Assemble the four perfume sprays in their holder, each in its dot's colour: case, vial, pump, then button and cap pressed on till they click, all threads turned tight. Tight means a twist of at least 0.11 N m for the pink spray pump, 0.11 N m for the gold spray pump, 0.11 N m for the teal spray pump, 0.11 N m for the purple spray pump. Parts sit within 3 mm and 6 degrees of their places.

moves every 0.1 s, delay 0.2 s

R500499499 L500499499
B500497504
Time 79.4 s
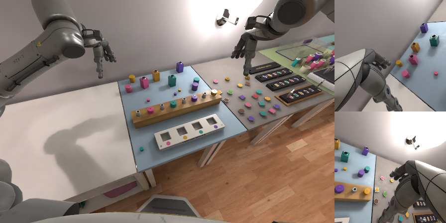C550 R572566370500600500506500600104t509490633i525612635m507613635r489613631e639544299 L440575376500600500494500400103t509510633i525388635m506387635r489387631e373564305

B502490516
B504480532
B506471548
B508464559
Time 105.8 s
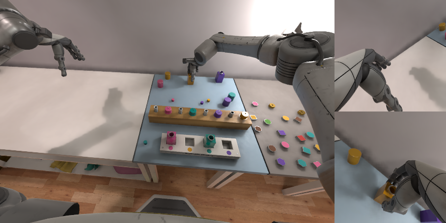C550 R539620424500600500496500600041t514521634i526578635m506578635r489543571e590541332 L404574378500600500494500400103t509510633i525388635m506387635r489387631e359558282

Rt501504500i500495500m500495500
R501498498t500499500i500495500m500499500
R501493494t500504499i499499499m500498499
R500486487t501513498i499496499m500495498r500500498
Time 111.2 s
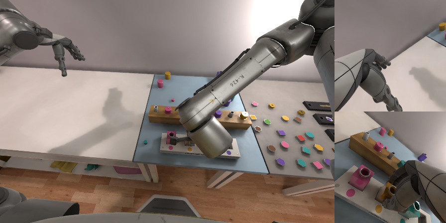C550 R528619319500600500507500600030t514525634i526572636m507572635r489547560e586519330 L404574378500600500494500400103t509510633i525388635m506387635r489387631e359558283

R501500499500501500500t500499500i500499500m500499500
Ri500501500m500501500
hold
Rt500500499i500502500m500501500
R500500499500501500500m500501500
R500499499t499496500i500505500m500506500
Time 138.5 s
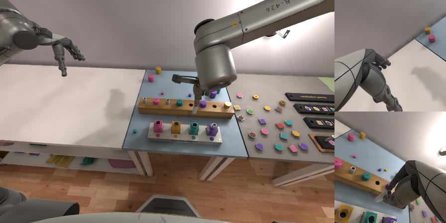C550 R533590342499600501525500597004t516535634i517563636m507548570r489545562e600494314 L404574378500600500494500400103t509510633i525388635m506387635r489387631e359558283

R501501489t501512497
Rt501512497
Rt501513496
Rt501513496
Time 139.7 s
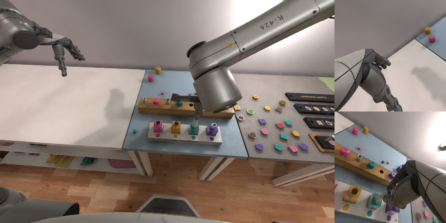C550 R533596331500600500526500597004t516535634i517563636m507549567r489547560e596496317 L404574378500600500494500400103t509510633i525388635m506387635r489387631e359558283

R501525499t500512497
R501519499t500512497e490514509
R500512498t500512497e493508506
Rt500513496
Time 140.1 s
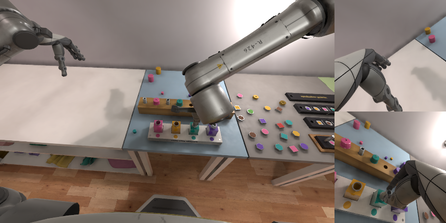C550 R533607332500600500526500597004t516535634i517563636m507549567r489547560e593504322 L404574378500600500494500400103t509510633i525388635m506387635r489387631e359558283

Rt500513496
R501500499t500513496
Rt500512496
Rt500512496
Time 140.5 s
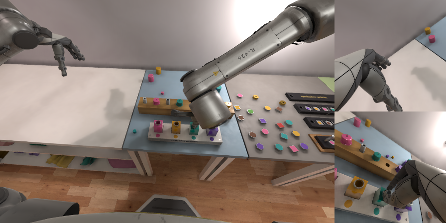C550 R533610331500600500526500597004t516535634i517563636m507549567r489547560e591506324 L404574378500600500494500400103t509510633i525388635m506387635r489387631e359558283

Rt500509497i502490497
Rt500503499i501497499
R501500499500499500500t500500501i500501500
Rt500499500
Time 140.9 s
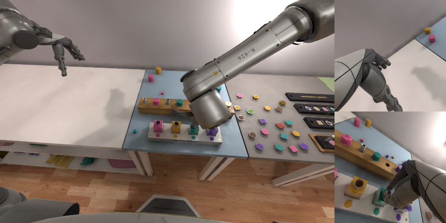C550 R533610332500600500526500597004t516535634i517563636m507549567r489547560e591506324 L404574378500600500494500400103t509510633i525388635m506387635r489387631e359558283

R501499499i499501500
R501499499501499500500i500501500
Rt499498500i499503500
R501498499500499500500t499494500i499509500m500498503r500499503
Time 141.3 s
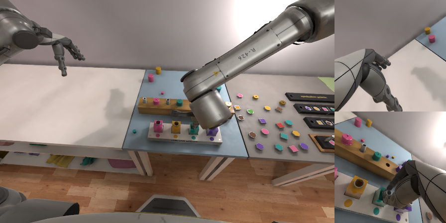C550 R533610331500600500525500597007t516533635i517564636m507549567r489547560e591506324 L404574378500600500494500400103t509510633i525388635m506387635r489387631e359558283

R500496499t499491500i499511500m500499505r500497506
R499490502i500509500m499499509r500497507
R496486506500499500500r500498507
R488487515500497500500t500499500m500500503
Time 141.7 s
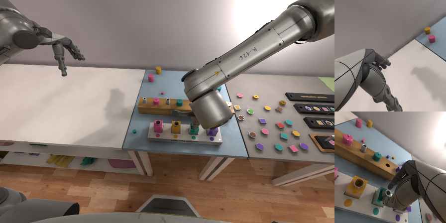C550 R533610331500600500523500597015t515528634i516572636m507547570r489545563e592505323 L404574378500600500494500400103t509510633i525388635m506387635r489387631e359558283

R479491525500496500500m500500502r500500503
R472495534500495500500m500500502
R469497539500494501500r500500501
R468499541501494501500m500500502
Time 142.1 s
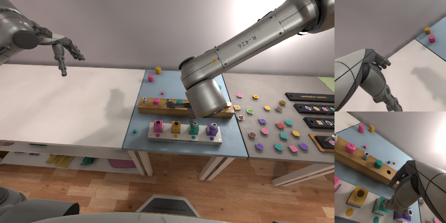C550 R528605338501600500520500598021t514524634i517577636m507547576r489543570e590503322 L404574378500600500494500400103t509510633i525388635m506387635r489387631e359558283

R469500541501494501500m500500502
R470501538501494501500m500500502e479510510
R473503533501495501500
R479504526501496501500
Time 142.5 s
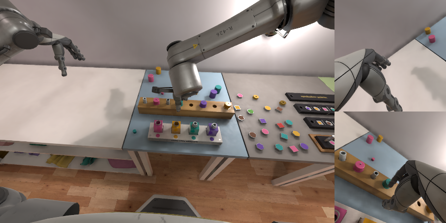C550 R514605354501600499512500599021t514524634i517577636m507547579r489543571e583506325 L404574378500600500494500400103t509510633i525388635m506387635r489387631e359558283

R486504518501497501500
R494502510
R498500502
hold
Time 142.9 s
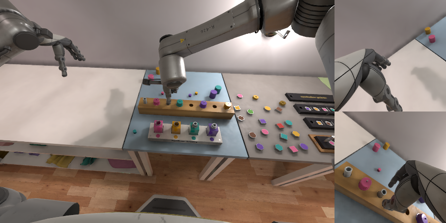C550 R505607365500600499506501600021t514524634i517577636m507547580r489543571e577510328 L404575378500600500494500400103t509510633i525388635m506387635r489387631e359558283

hold
hold
hold
hold
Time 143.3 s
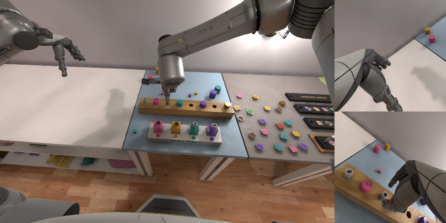C550 R504607366500600500506500600021t514524634i517577636m507547580r489543571e576510329 L404574378500600500494500400103t509510633i525388635m506387635r489387631e359558283

R502499499
hold
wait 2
R501506499t501504500i500495500
R501512499t501506500i500494500
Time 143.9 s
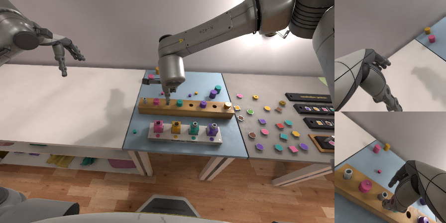C550 R504607366500600500506500600021t514524634i517577636m507547580r489543571e576510329 L404574378500600500494500400103t509510633i525388635m506387635r489387631e359558283

R501514499i500494500
R501511499t501505500i500494500
R501506499t501504500i500494500
Rt500504500i500493500
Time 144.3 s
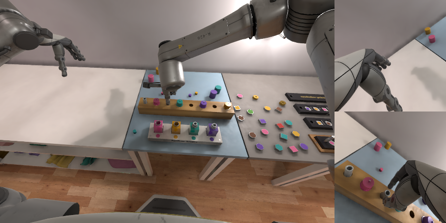C550 R504612366500600500506500600013t515530634i517571636m507547580r489543571e576513329 L404575378500600500494500400103t509510633i525388635m506387635r489387631e359558283

Rt501504500i501493500
Rt501504500i501493500
Rt500502499i500496498
R501492499t501507498i501493497m500500499r500500499
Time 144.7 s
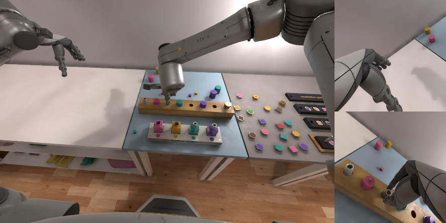C550 R504613367500600500506500600006t516534635i517564636m507547580r489543571e575514330 L404574378500600500494500400103t509510633i525388635m506387635r489387631e359558283

R501484499t501511497i502489496m500500496r500500497
R500475499t501513496i502489496
R501471497t501513496m500500497r500500497
R502470493t501512496i501489496m500500497r500500497
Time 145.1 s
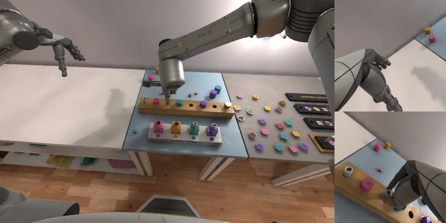C550 R504609366500600500506500600004t516534634i518562636m507547578r489543569e576512329 L404575378500600500494500400103t509510633i525388635m506387635r489387631e359558283

R504472486t501512497m500500497r500500497
R508476473t501512497m500500497r500500497
R510479461t501512497m500500497r500501497
R512482454e508478486
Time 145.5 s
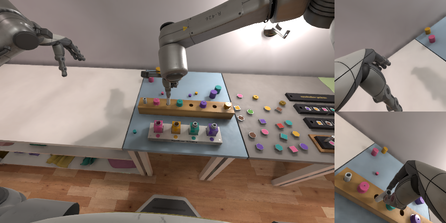C550 R505597363500600501506499600004t516535634i517562635m507547574r489544566e579505326 L404575378500600500494500400103t509510633i525388635m506387635r489387631e359558283

R513486451t501512497m500500497r500501497
R513491453499500499500
R511496458t501512497m500500497r500501498
R509501467
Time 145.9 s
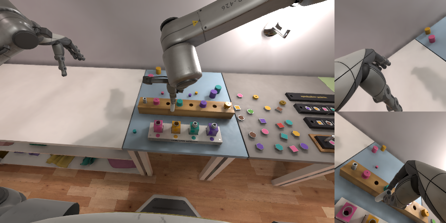C550 R510590345499600501506499600004t516535634i517562635m507548571r489545562e583495320 L404574378500600500494500400103t509510633i525388635m506387635r489387631e359558283

R507502475
R504502486t501512496m500501499r500501499
hold
R501500498
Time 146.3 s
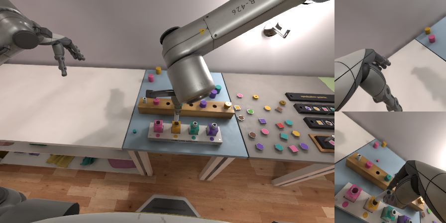C550 R514590333500600500506500600004t516535634i517563635m507548569r489546561e584492318 L404574378500600500494500400103t509510633i525388635m506387635r489387631e359558283

hold
R501500499
R501505499
R501511499
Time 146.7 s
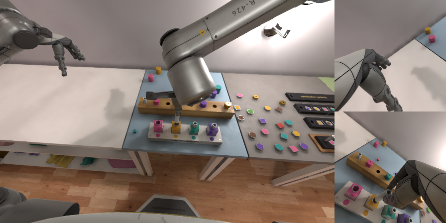C550 R514591332500600500506500600004t516535634i517563635m507549568r489546560e583492318 L404574378500600500494500400103t509510633i525388635m506387635r489387631e359558283

R501513499
R501512500
R501516499
R501522499e490514510
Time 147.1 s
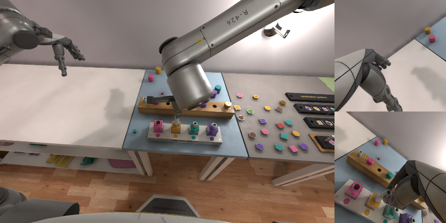C550 R514595332500600500506500600004t516535634i517563635m507549568r489546560e582495320 L404574378500600500494500400103t509510633i525388635m506387635r489387631e359558283

R501527499
R501527499
R501523499
R501516499
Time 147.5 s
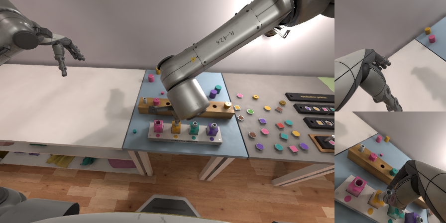C550 R514605332500600500506500600004t516535634i517563635m507549568r489546560e579500324 L404574378500600500494500400103t509510633i525388635m506387635r489387631e359558283

R501508499
hold
hold
hold
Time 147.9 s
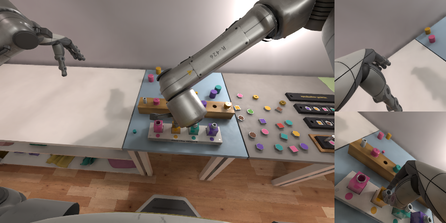C550 R514611333500600500506500600004t516535634i517563635m507549568r489546560e577506327 L404574378500600500494500400103t509510633i525388635m506387635r489387631e359558283

R501500499500499500500t501509498i502492498
Rt500503499i500497499
Rt500499500i500501500
hold
R501499499500499500500i500501500
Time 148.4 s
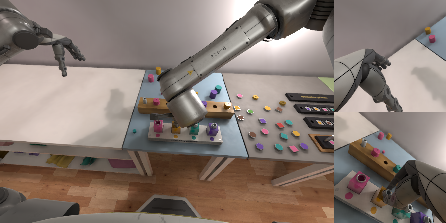C550 R514610333500600500505500600005t516534634i517563636m507549568r489546560e577506327 L404574378500600500494500400103t509510633i525388635m506387635r489387631e359558283

Rt500499500i500501500
R501498499t499497500i499503500
R500496500t499493500i499509500m500499503r500499503
R497490502500499500500t498491500i499512500m500498505r500499506
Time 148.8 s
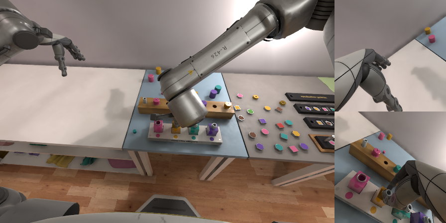C550 R514610332500600500504500600008t516533634i517565636m507549568r489546560e577506327 L404574378500600500494500400103t509510633i525388635m506387635r489387631e359558283

R493485506t499494500m500499508r500499507
R482487517500499500500t500498500r500499506
R471491528500498501500i500501500m500501504r500499505
R463495536500497501500m500500502r500499504
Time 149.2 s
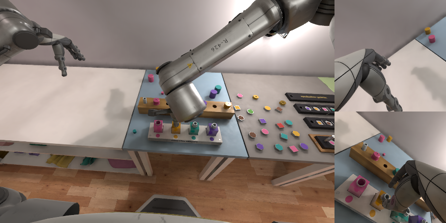C550 R512606335501600500503500600021t514524634i516576636m507547575r489545566e577504326 L404574378500600500494500400103t509510633i525388635m506387635r489387631e359558283

R459497539m499500502
R458498540501498500500m499500502
R458499540501497500500m500500502
R460501538501497501500m500500502
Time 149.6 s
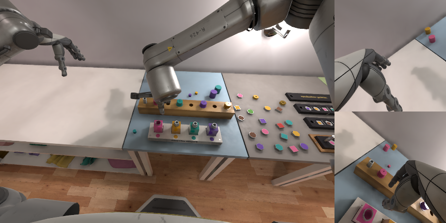C550 R496605349500600499500501600021t514525634i516577636m507547578r489544571e570505327 L404574378500600500494500400103t509510633i525388635m506387635r489387631e359558283

R464504534501498501500
R471505527501498501500
R479504519
R490502510
